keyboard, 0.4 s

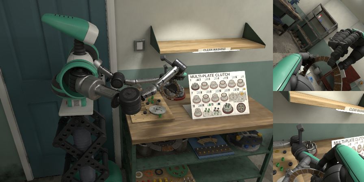R 213 511 1173, -25 89 38, 56 -18 81, 4, tips 15 33 124, 15 61 126, 6 43 73, -10 40 64, -22 40 58. L 202 566 1163, -43 -4 -90, -90 1 43, 96, tips 15 21 118, 21 -116 118, 4 -111 122, -13 -118 115, -28 -107 101. Base. Camera 801, 0 44 90, 100 0 0

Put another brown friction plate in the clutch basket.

R> d1 r9 w1 ring 0 0 2 L> thumb -1 1 0 index 0 -2 -1 ring 1 1 1
